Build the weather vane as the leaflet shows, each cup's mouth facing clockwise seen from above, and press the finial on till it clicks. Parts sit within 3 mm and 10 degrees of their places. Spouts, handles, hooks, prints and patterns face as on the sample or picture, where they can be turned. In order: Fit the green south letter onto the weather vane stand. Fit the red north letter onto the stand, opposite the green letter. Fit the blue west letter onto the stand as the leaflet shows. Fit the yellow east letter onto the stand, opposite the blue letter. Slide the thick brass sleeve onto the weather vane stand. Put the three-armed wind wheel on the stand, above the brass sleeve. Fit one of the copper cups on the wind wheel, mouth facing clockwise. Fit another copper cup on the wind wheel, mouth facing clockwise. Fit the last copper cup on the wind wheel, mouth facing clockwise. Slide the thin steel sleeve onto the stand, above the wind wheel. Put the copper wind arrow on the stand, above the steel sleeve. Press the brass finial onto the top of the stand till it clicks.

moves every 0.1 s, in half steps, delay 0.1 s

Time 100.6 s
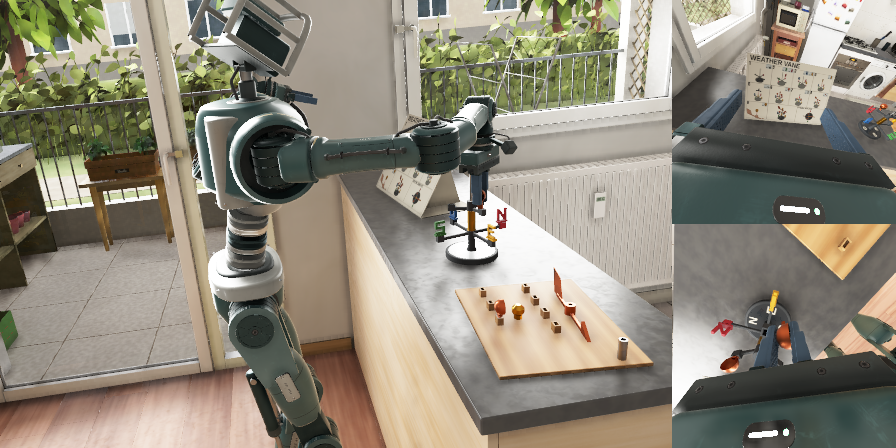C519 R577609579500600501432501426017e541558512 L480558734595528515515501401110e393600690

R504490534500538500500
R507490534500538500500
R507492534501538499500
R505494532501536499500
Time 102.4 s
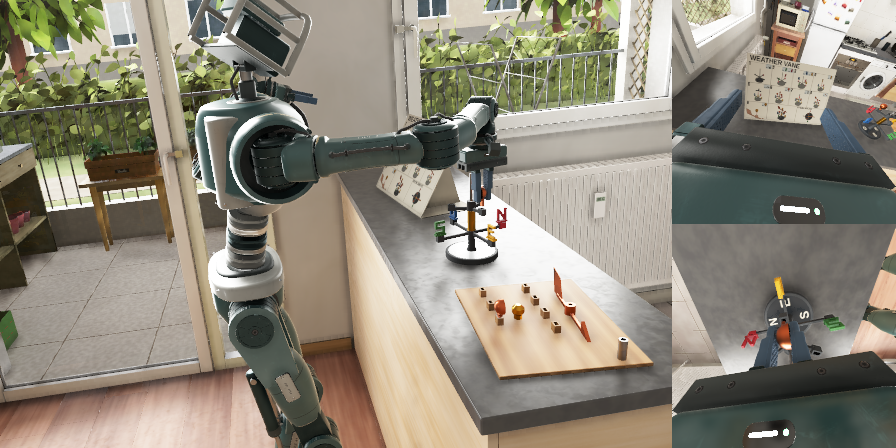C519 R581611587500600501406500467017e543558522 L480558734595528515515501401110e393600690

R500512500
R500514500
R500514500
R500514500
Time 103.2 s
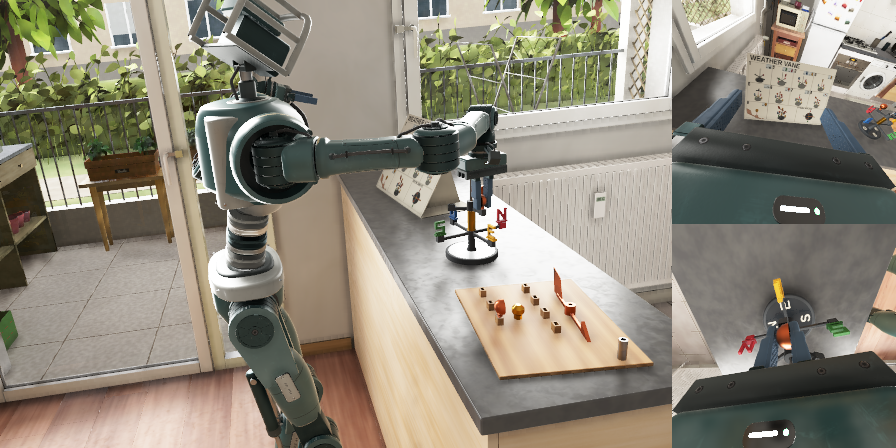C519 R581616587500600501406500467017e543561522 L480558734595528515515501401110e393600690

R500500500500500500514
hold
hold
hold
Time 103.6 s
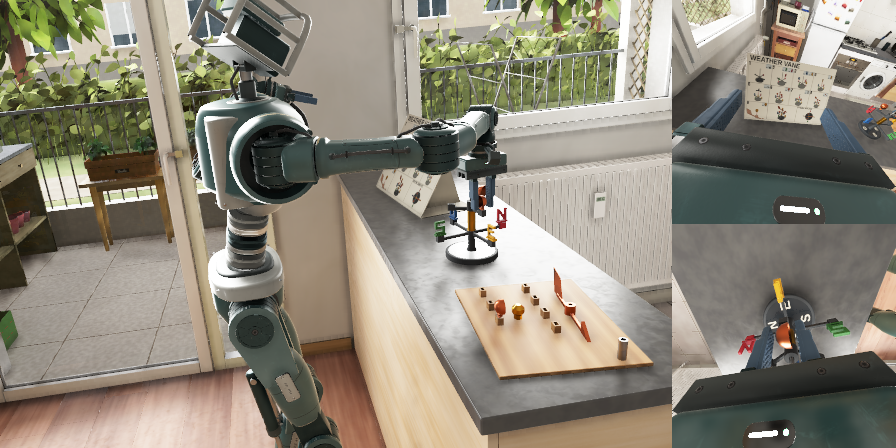C519 R581616587500600501406500467031e543561522 L480558734595528515515501401110e393600690

hold
hold
hold
hold
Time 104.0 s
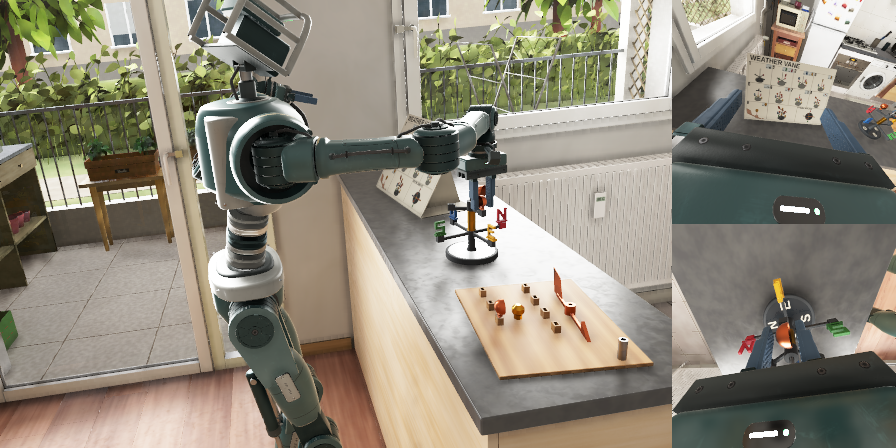C519 R581616587500600501406500467031e543561522 L480558734595528515515501401110e393600690

hold
hold
hold
hold
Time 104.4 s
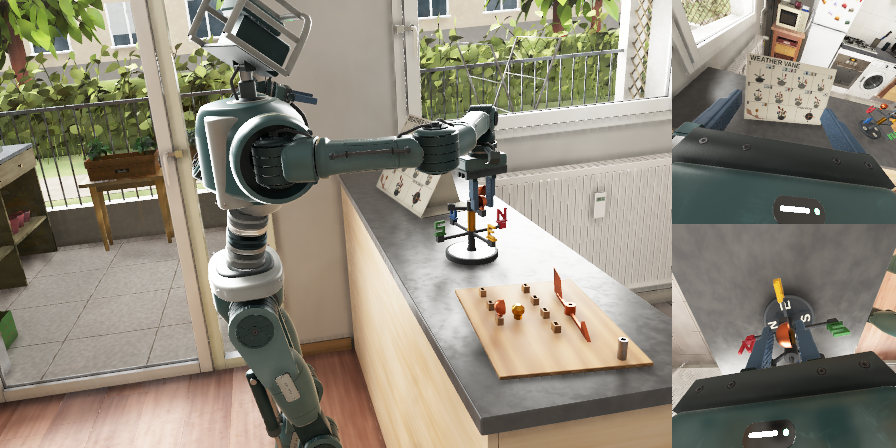C519 R581616587500600501406500467031e543561522 L480558734595528515515501401110e393600690

hold
hold
hold
hold
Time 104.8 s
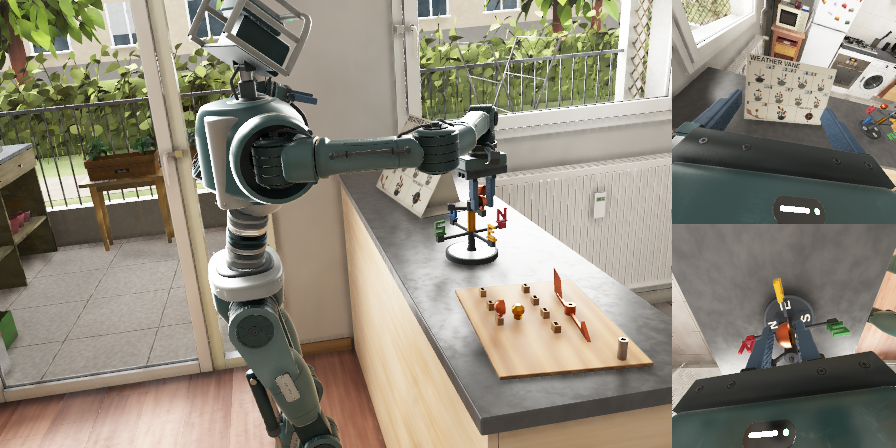C519 R581616587500600501406500467031e543561522 L480558734595528515515501401110e393600690

hold
R500484500
R500464500
R500438500
R498430493499502499500
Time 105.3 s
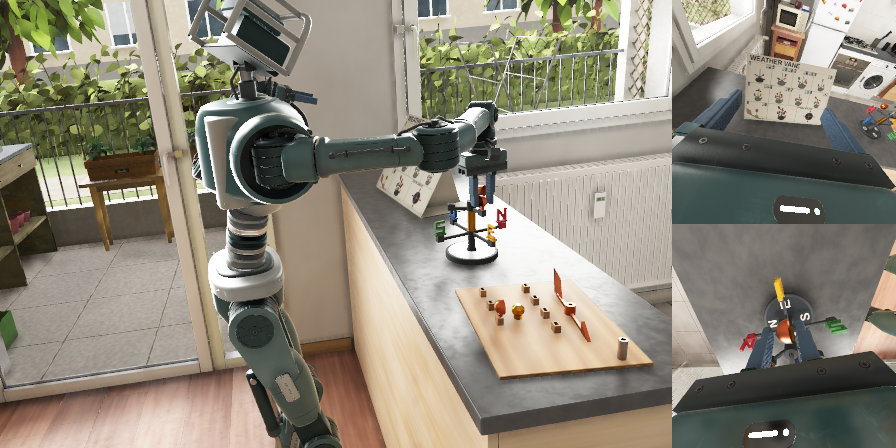C519 R581613587500600501406500467031e543559522 L480558734595528515515501401110e393600690

R493456455493508496500e493468466
R487494414489512498500
R486518392489514498500
R487528390489512498500
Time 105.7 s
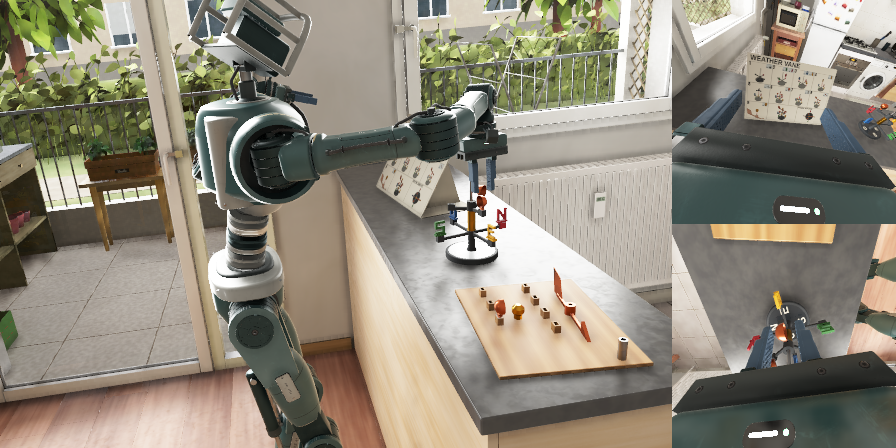C519 R579604579502600496404501472031e541553515 L480558734595528515515500401110e393600690

R486534394487512499500
R485534396487510499500
R485534399489510498500
R486534400490512499500
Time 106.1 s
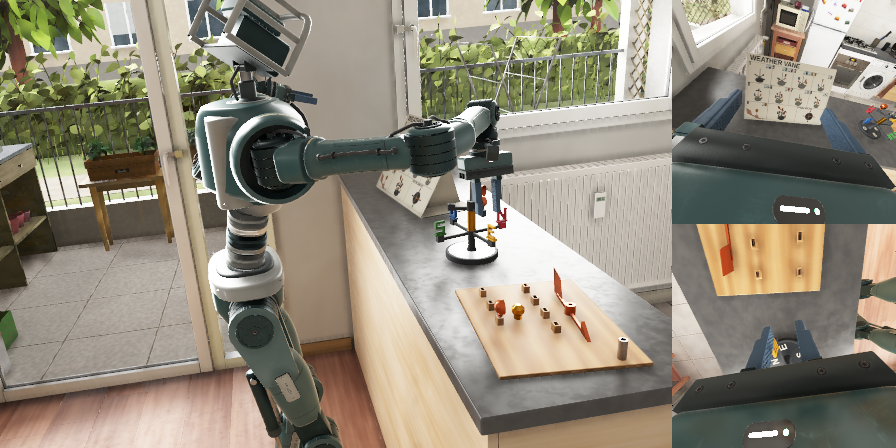C519 R577610556503599487402501480031e536556498 L480558734595528515515500401110e393600690

R486534403490512499500
R487534406489510500500
R487534411489510500500
R487534411490510499500
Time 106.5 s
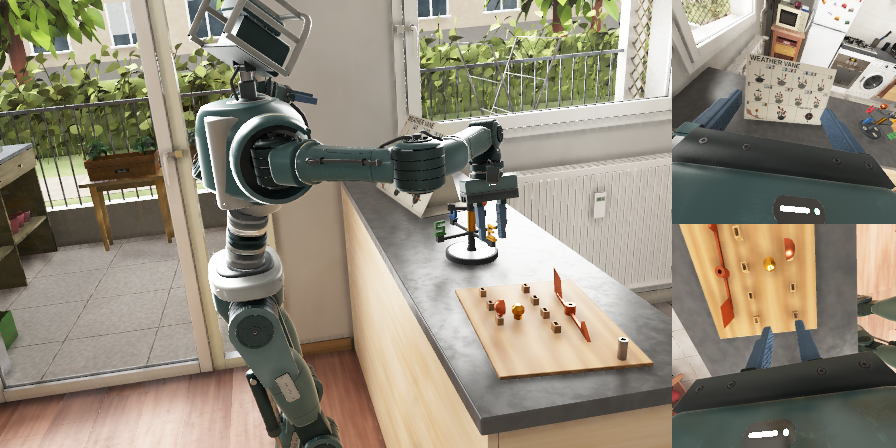C519 R574617535503598480401501488031e528559484 L480558734595528515515501401110e393600690

R488532413490510499500e462504456
R487532414492508500500
R489534424492508500500
R490536434492508500500
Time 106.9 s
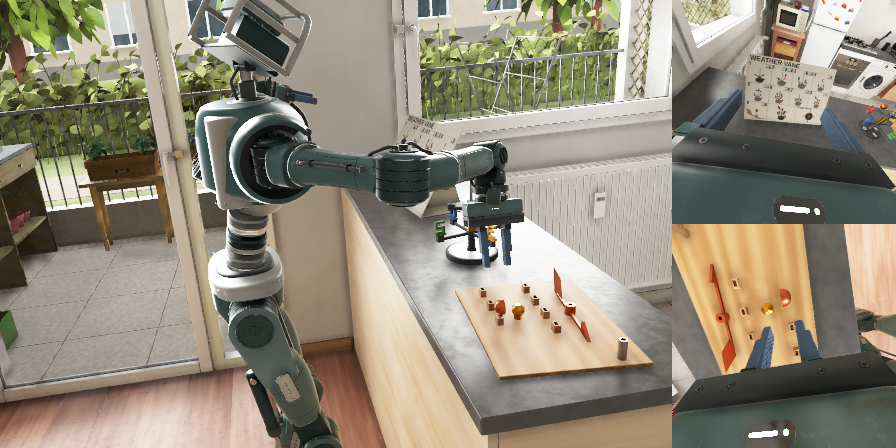C519 R571624516502596473400500495031e521560475 L480558734595528515515501401110e393600690

R494534459
R498528482
R500516497
R500506500
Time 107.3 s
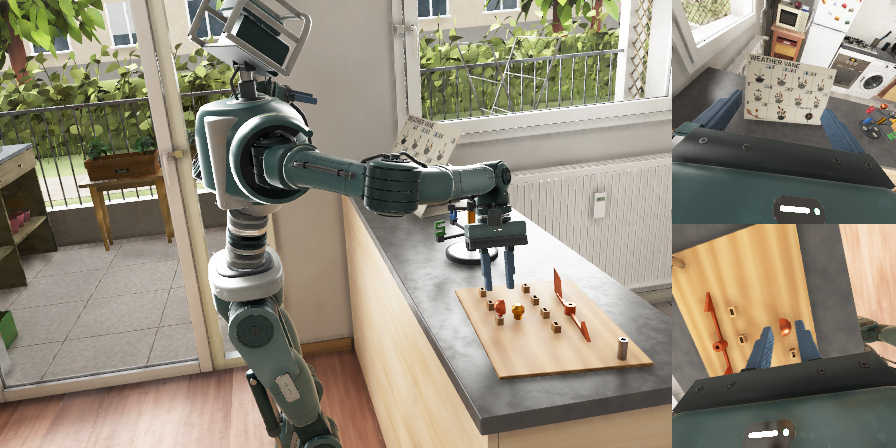C519 R569631506501595469400500498031e517563472 L480558734595528515515501401110e393600690

R500500500
hold
hold
R501514501
R500528503
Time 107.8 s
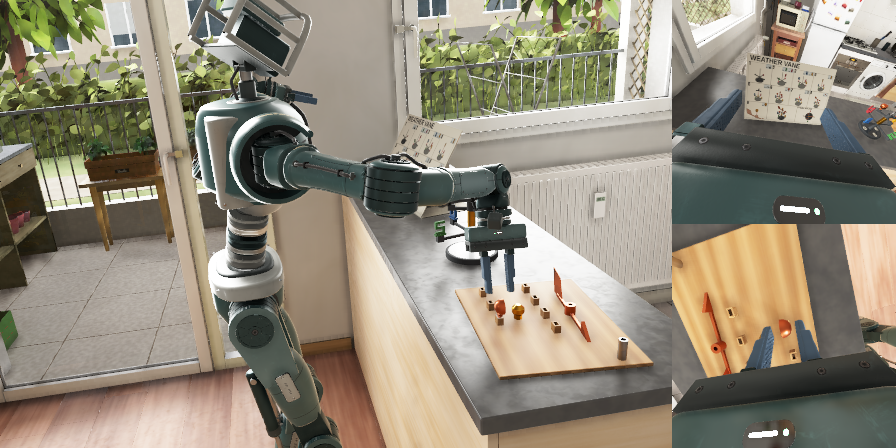C519 R569632506501595469400500498031e517563472 L480558734595528515515501401110e393600690

R500536503
R501536501
R501534499
R500532497
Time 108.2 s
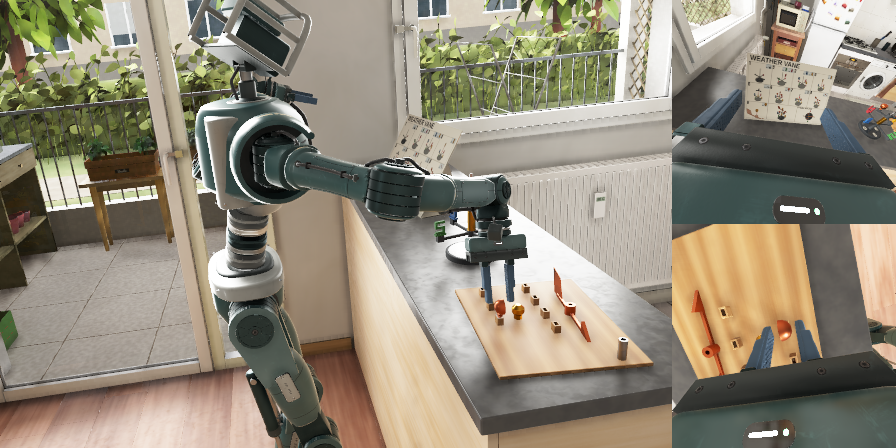C519 R570639507501595469400500498031e518565473 L480558734595528515515501401110e393600690

R500528497
R500524497
hold
R500504500
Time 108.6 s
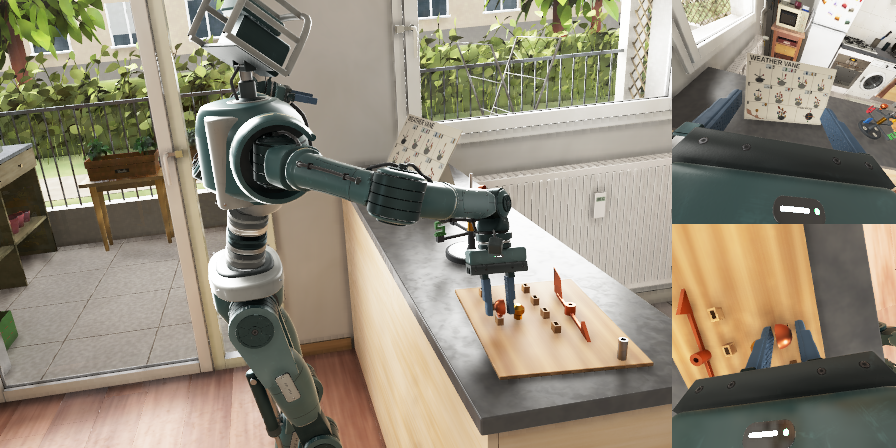C519 R570645506501595469400500498031e518567473 L480558734595528515515501401110e393600690

hold
R500500500500500500469
hold
hold
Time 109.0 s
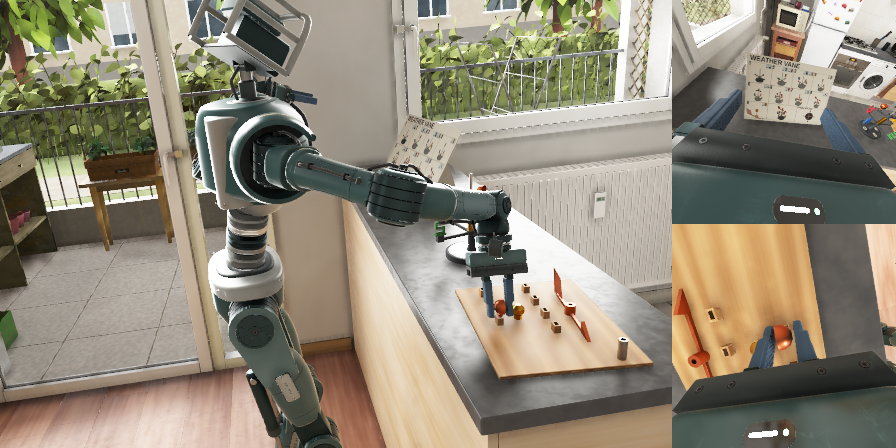C519 R570646506501595469400500498022e518567473 L480558734595528515515501401110e393600690

hold
hold
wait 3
R500486500
R499470504500498500500
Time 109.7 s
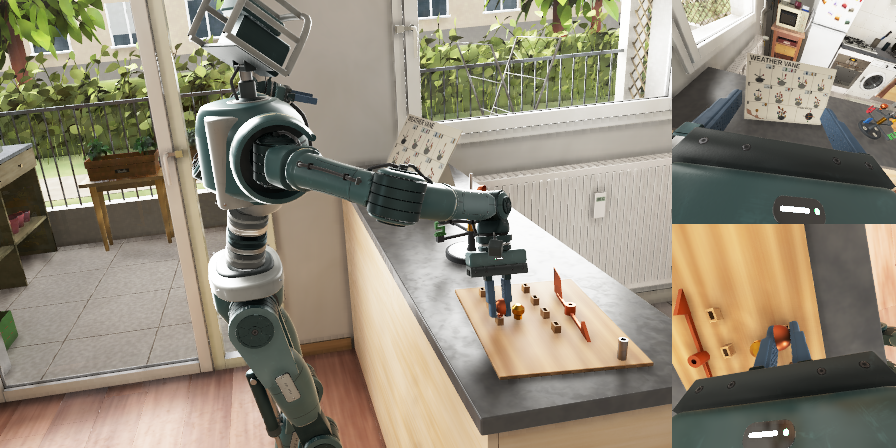C519 R570646506501595469400500498017e518567473 L480558734595528515515501401110e393600690

R497456524500490500500e501478499
R496450545500480500500
R495448567500470500500
R493452578500466500500
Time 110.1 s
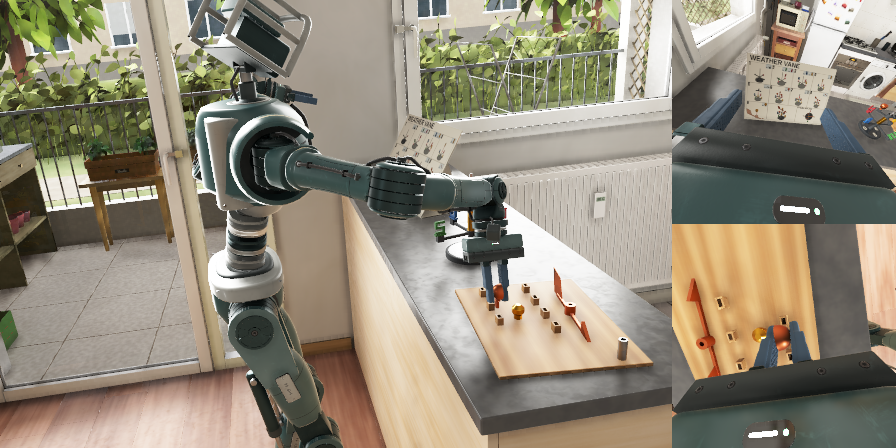C519 R569637511503595470400500491017e519564474 L480558734595528515515501401110e393600691

R492456585500464500500
R492458588500462500500
R491462590500462500500
R492464591500462500500
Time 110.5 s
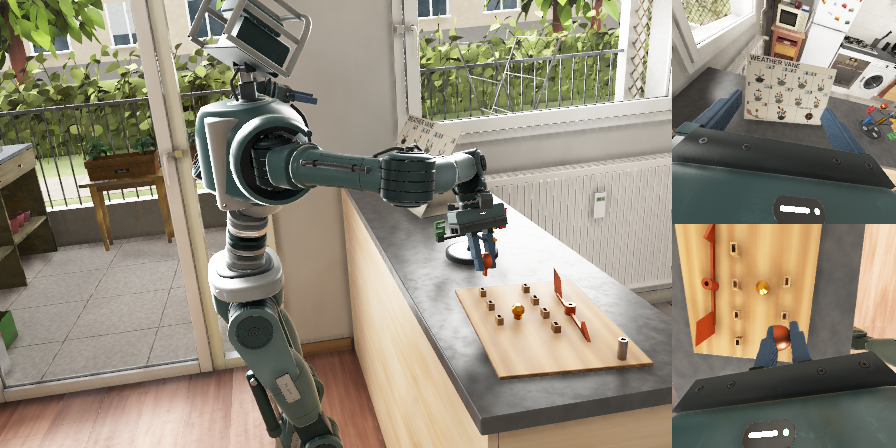C519 R567628528511595472406501465017e525561480 L480558734595528515515501401110e393600691

R492466591500464500500
R491466592500464500500e535476554
R491468592500462500500e533480558
R491468592500462500500e532482565
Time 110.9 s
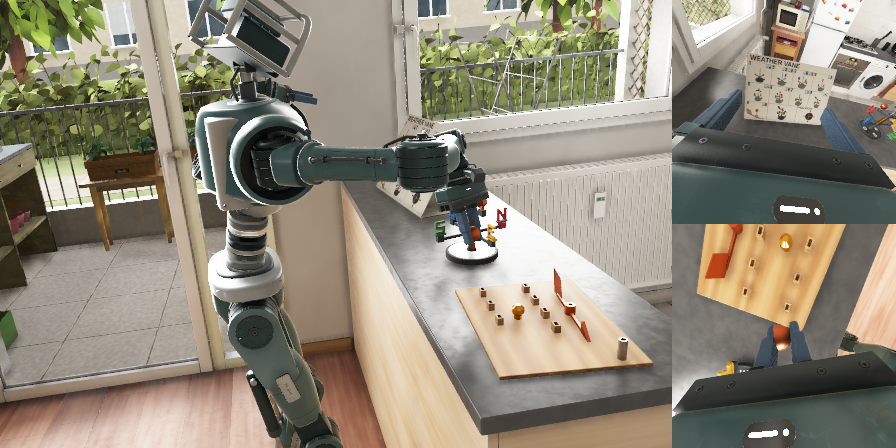C519 R565620548519595476419501441017e532558490 L480558734595528515515501401110e393600690

R489470594500464500500
R491470595500464500500
R491470595500462500500
R492470594500462500500
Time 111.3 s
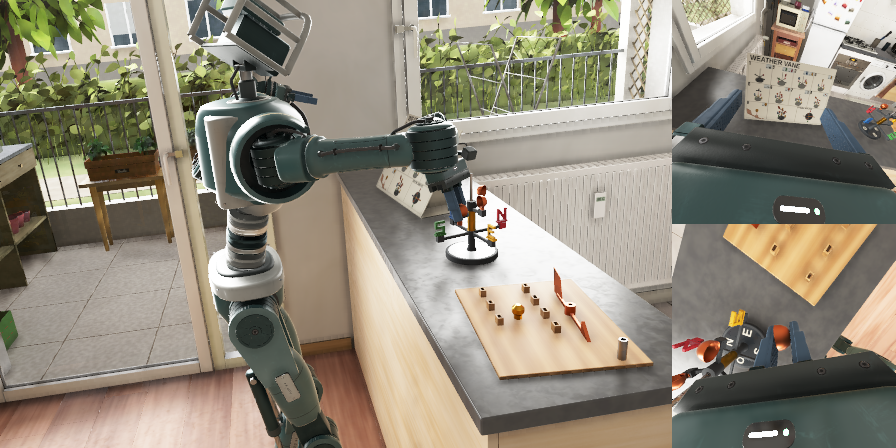C519 R563613568525595481439500421017e539555504 L480558734595528515515501401110e393600690

R489472594500464500500
R488476592500464500500
R491480590501466501500
R493488581501468501500
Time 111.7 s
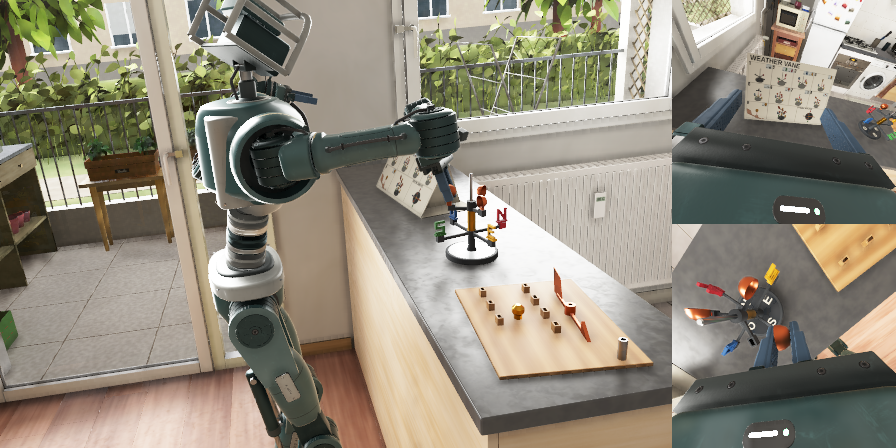C519 R561608588529595488462500407017e542552519 L480558734595528515515501401110e393600690

R502500559501476499500
R510512534501486499500
R509518514e500502511
R506518503500498500500
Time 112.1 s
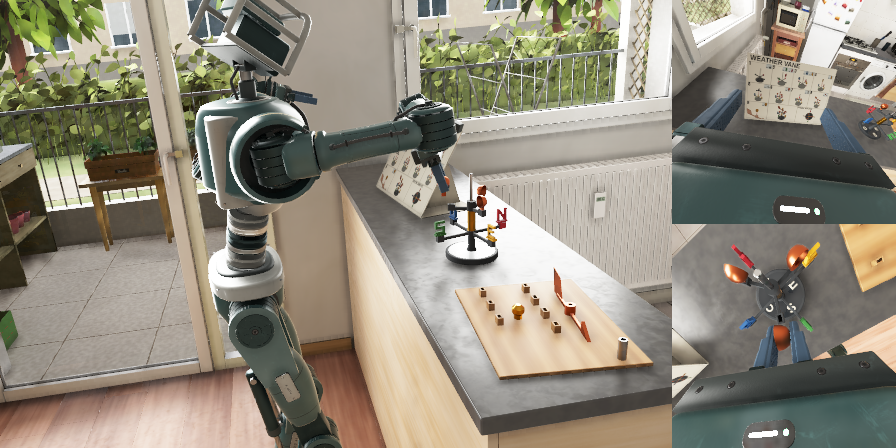C519 R561607601530595494479501402017e543552529 L480558734595528515515501401110e393600690

R503510500
hold
hold
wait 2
R507504498
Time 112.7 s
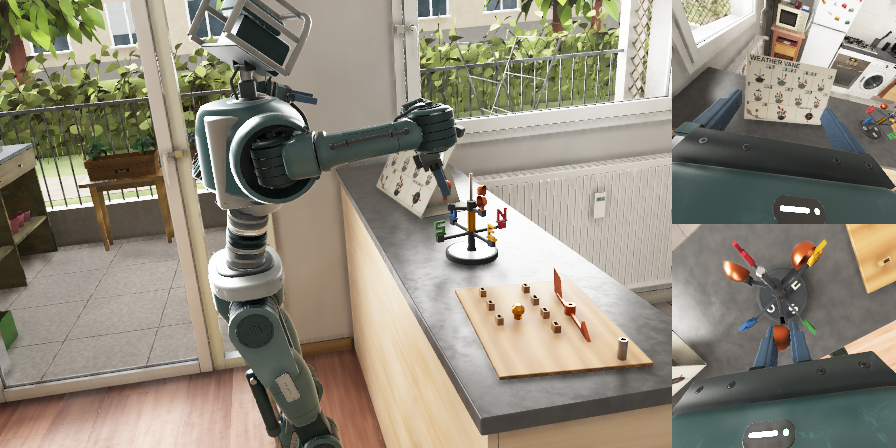C519 R562610602531595494480501402017e543552530 L480558734595528515515501401110e393600690

R515506498
R518506498
R514506499
R508508500
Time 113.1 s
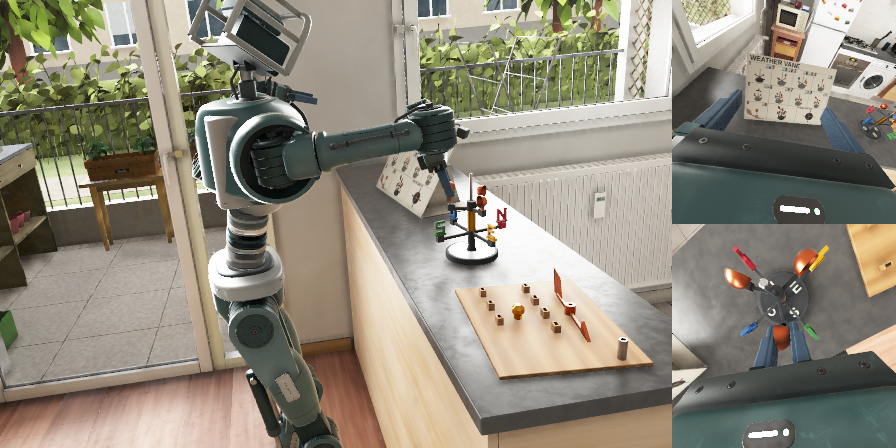C519 R565611601530595494480501402017e543553529 L480558734595528515515501401110e393600690

R503508500
R500510500
R500512500
R500514500
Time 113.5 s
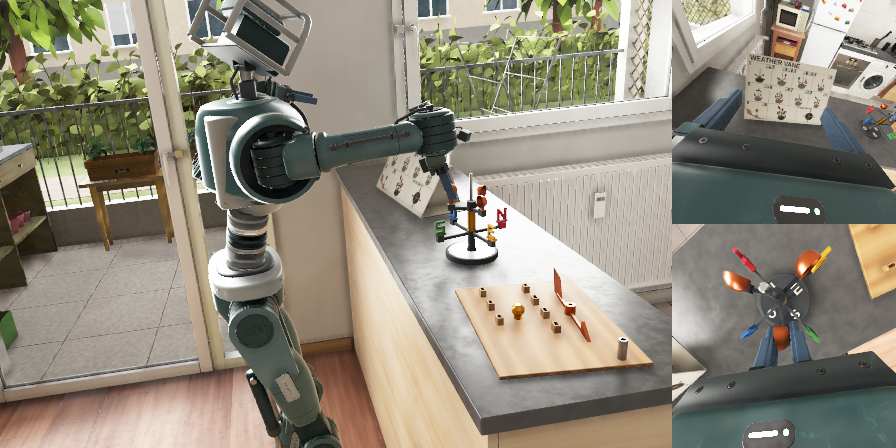C519 R565613601531595494480501402017e543554529 L480558734595528515515501401110e393600690

R500514500
R500514500
R500512500
hold
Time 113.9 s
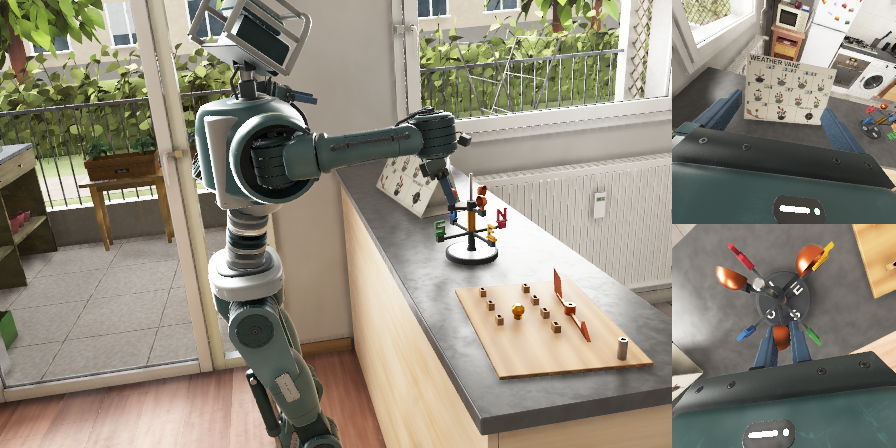C519 R565616601531595494480501402017e543555530 L480558734595528515515501401110e393600690

hold
hold
hold
hold
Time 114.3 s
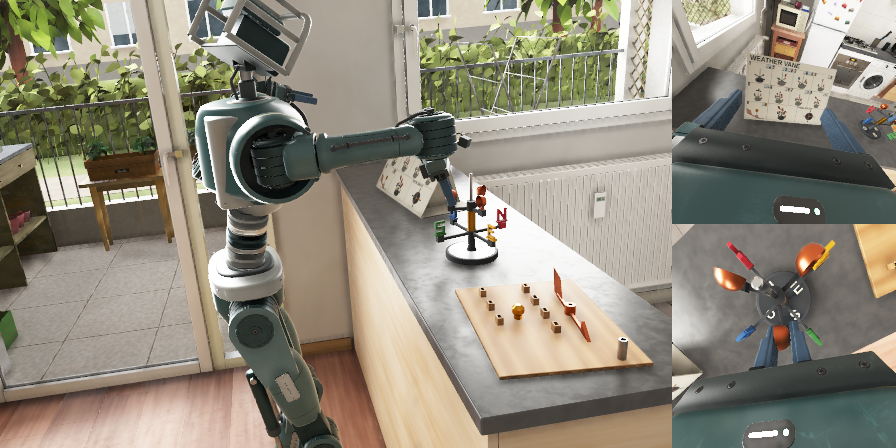C519 R565616601531595494480501402017e543556530 L480558734595528515515501401110e393600690

hold
R500500500500500500514
hold
hold
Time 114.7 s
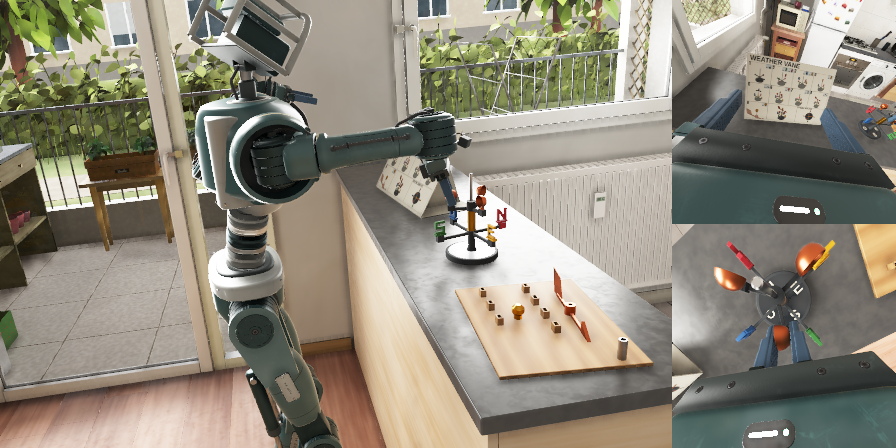C519 R565616601531595494480501402017e543556530 L480558734595528515515501401110e393600690

hold
hold
hold
hold
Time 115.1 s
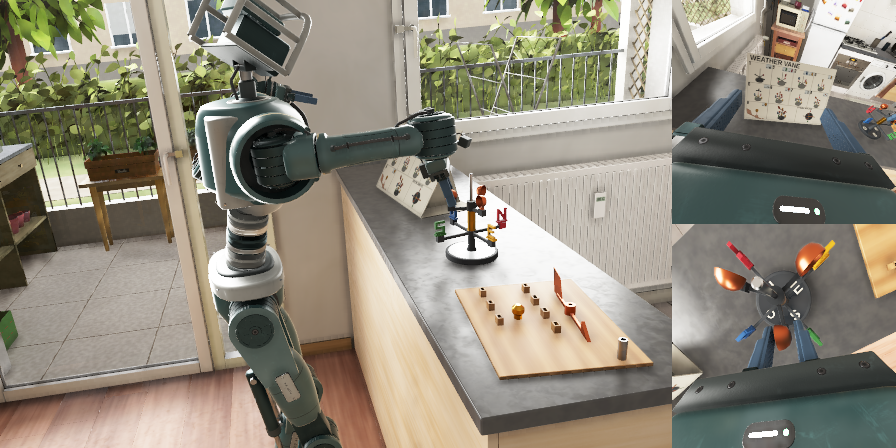C519 R565616601531595494480501402031e543556530 L480558734595528515515501401110e393600690

hold
hold
hold
hold
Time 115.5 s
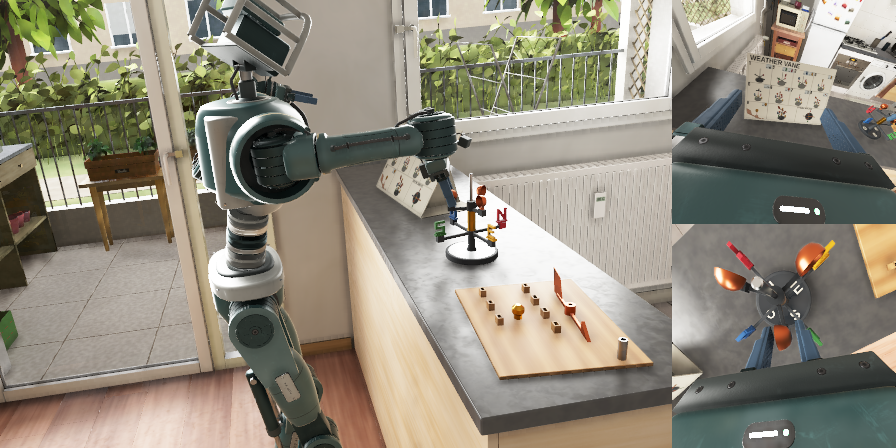C519 R565616601531595494480501402031e543556530 L480558734595528515515501401110e393600690

hold
R496484502
R490466502
R487444502
